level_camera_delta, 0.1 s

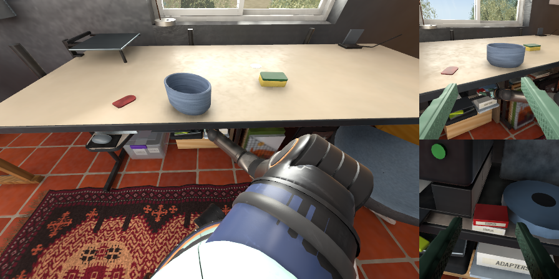R -9 586 681, -14 36 92, 99 0 15, 67. L -320 169 78, 48 7 87, 87 -12 -47, 80. Camera 636, 0 75 66, 100 0 0

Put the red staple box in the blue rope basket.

R498508522500500500500
